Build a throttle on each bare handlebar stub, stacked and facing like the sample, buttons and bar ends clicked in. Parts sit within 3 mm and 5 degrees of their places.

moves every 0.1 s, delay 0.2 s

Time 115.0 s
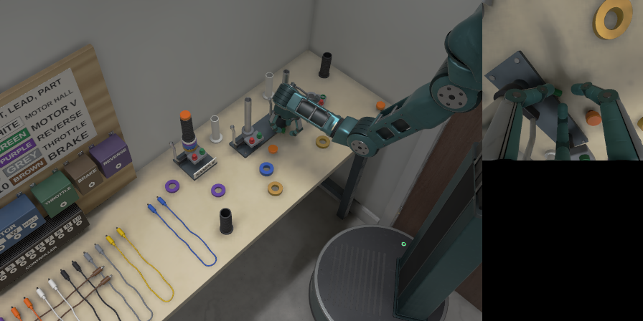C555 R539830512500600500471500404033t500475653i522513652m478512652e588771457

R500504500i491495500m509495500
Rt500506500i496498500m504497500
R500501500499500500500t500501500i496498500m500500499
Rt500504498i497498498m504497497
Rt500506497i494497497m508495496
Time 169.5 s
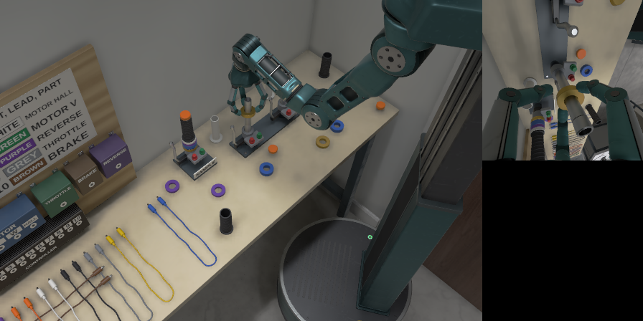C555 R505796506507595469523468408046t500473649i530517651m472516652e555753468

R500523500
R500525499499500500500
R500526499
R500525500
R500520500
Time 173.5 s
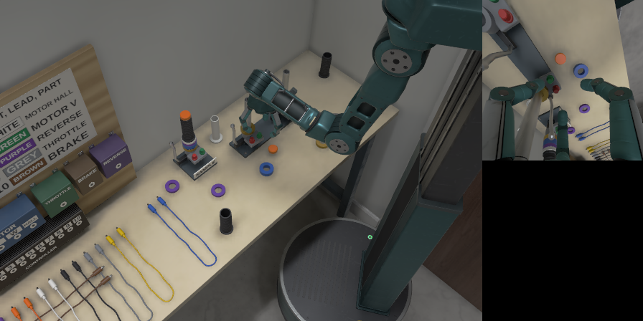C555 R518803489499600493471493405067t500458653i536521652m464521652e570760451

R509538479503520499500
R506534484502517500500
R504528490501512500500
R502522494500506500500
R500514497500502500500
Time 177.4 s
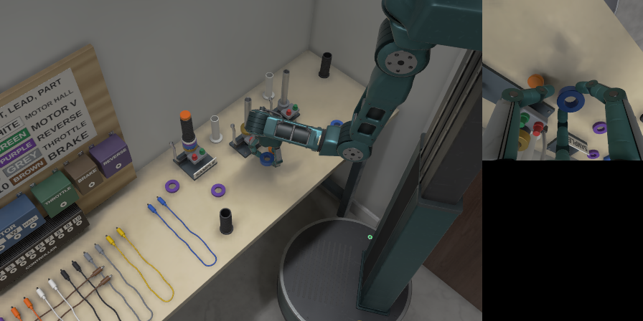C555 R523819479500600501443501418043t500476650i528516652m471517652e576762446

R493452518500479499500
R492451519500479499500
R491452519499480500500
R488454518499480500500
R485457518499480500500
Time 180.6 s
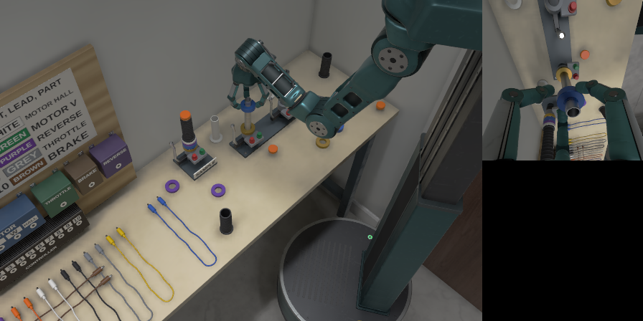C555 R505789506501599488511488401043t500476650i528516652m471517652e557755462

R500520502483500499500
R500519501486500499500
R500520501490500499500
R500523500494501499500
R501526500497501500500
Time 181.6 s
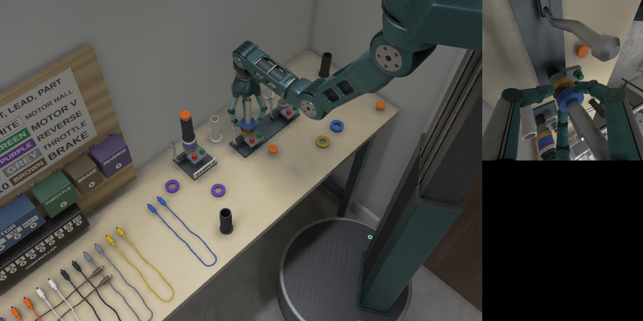C555 R505812506504588452509452413043t500476650i528516652m471517652e553750473

hold
hold
hold
R500501500t500496501i495497498m506497498
Rt500489502i502501500m499501500
Rt500484503i506504501m494503501
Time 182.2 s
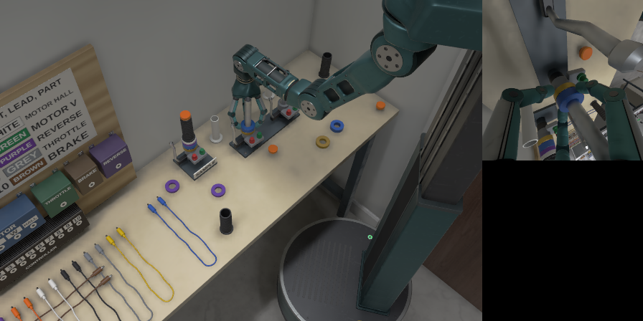C555 R505814506504588453509452412044t500476650i528516652m471517652e553750473

Rt500487502i507504501m494504501
Rm494503501
Rm497502500
Ri501500500m499500500
hold
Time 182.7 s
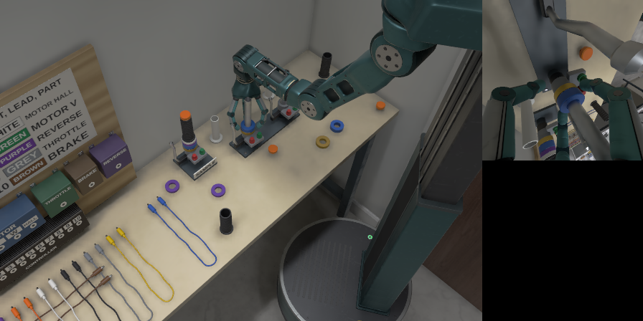C555 R506815506504588453509453412065t500460653i535520652m465520653e553750473

hold
R500498501
R500496502
R499491504
R499486506501500500500
R500481502504502500500
R502477495508505500500
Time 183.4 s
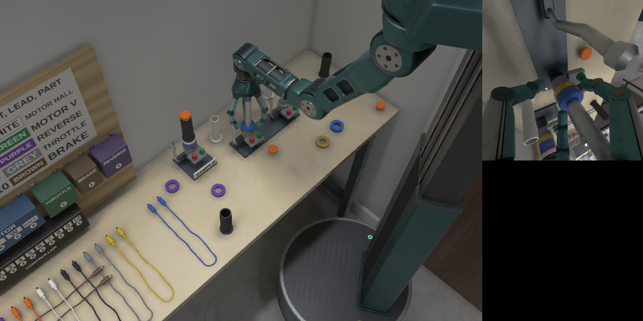C555 R505813507504588453509453412066t500459653i536521652m464521653e553750473

R506475486514508500500
R510477479518511500500t500497500i502501500m498501500
R515483474518512500500t500493500i506504500m494504500
R518492473517513501500t500493500
R519505474516514502500
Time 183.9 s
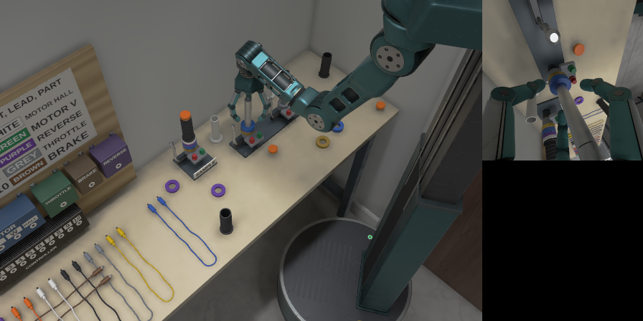C555 R507801503499596471499471404066t500459653i536521652m464521653e559755464

R518515476515514502500
R513523481514513503500
R507528486512511503500
R503526491508508502500
R500521495505505502500
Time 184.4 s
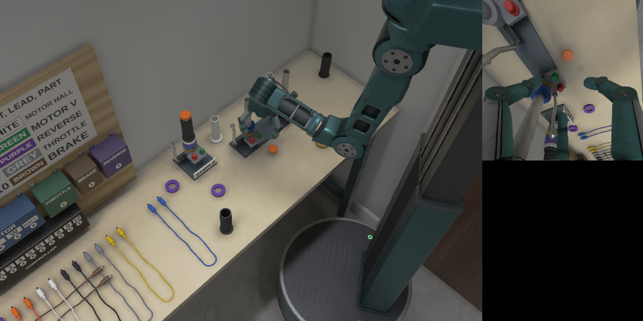C555 R516804491492600502475500403079t500452653i541524652m459524653e576761448

R499513499502503501500
R500507500
hold
hold
R500500500
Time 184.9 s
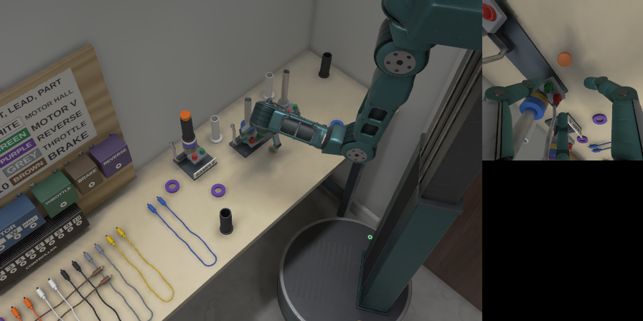C555 R516814489490599512466508406080t500452653i541524652m458524653e579762446

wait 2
R500501500
R500503500
R499509501
R498514502
R498515502
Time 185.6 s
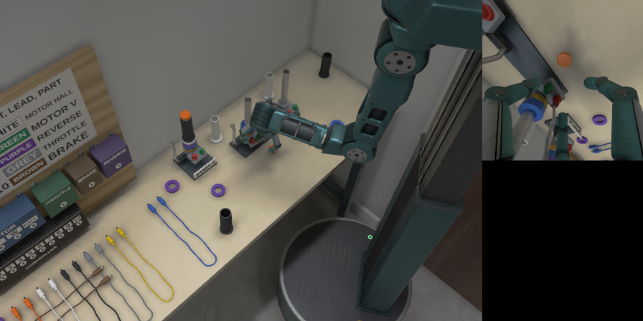C555 R516814489490599512466507406080t500452653i541524652m458524653e579762446

R498514502501501500500t500503500i498499500m503499500
R499510501t500509500i493496500m507496500
R499506500t500505500i496498500m504498500
R500502500t500505499i492496499m507496499
Rt500502500i498499500m502499500
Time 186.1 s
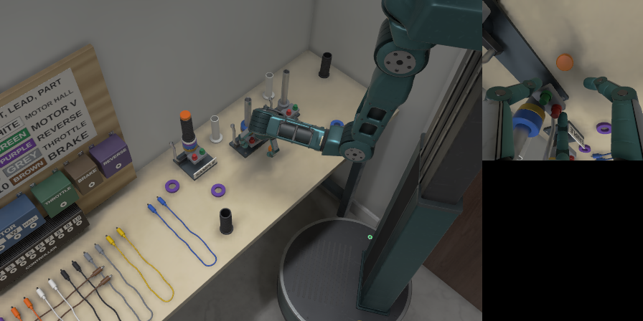C555 R516822490490599512465508407074t500455653i540523652m461523653e578762446

Rt500505500i496498500m504497500
R500500500t500501500m502499500
Rt500508498i489494497m512493497
Rt500514496i482490494m520489493
Rt500518494i480489492m523487491
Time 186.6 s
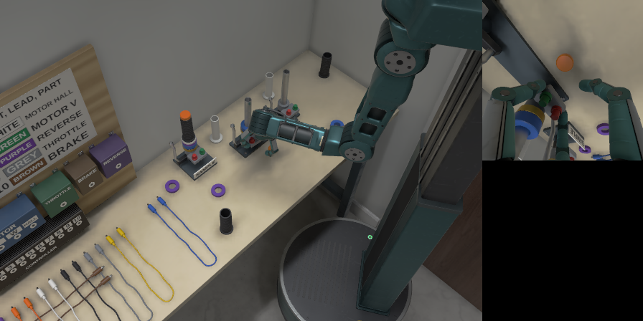C555 R516822490490599512465508407063t500460653i533519652m465520653e578762446

Rt500517495i487493495m521488492
Rt500519495i493496498m522487492
Rt500517496i500500501m520488493
Rt500515497i504502503m518490495
Rt500512497i506504503m515491496
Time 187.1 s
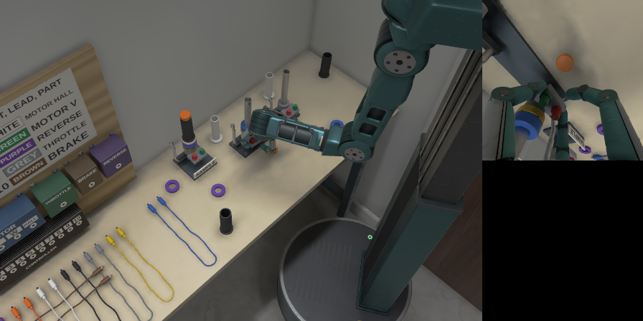C555 R516822490490599512465508407045t500461652i513508645m467519652e578762446

Rt500509498i508505503m512493497
Rt500507499i508505503m510494498
R500500500500499500500i507504503m509495498
R501500501500498500500i503502501
R502500502500497500500t500509498i500500499m511494497
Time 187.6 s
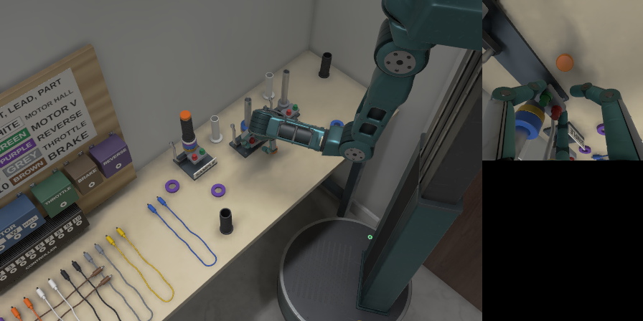C555 R516822490490599512465508407051t500461652i521512649m466519652e578762446

R502500502500496500500i498499499m512493497
R501500501500496500500t500510498
R501500501m513493497
R501500501500499500500
hold
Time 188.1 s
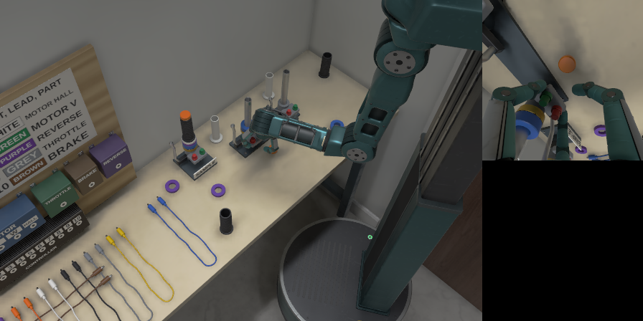C555 R516822491489599512471508405053t500461653i523513650m466519652e579762446

Rt500509498m512493497
Rt500508498i501501500m511494497
Ri502501501
Rt500506498m508496498
Rt500502500i499500500m503499500
Rt500499500m499500500
Rt500499500i500500499m499501500
Rt500498500i502501500m498501500
Rt500498500i503502500m498501500
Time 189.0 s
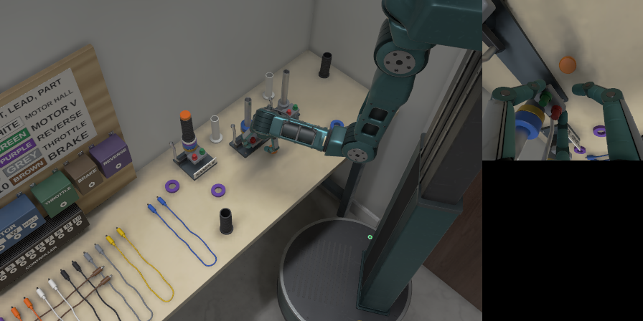C555 R516822491489599512472508404055t500459653i523513650m465520653e580762446

Rt500495500i507504501m495503500
Rt500492500i515509502m492504500
Rt500494500i515508502m495503500
hold
Ri506503501
hold
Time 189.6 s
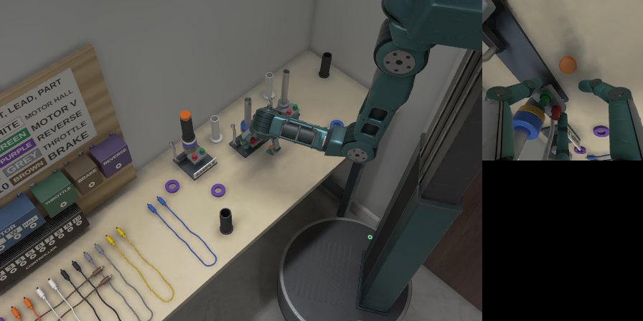C555 R516822491489599512472508404075t500452653i536521652m458524653e580762446

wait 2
R500499499
R500496499t500503500i498499500m502499500
R501491499t500505500i496497500m504497500
R502485498t500505500
R499480494499499500500t500504500i496498500m505497500
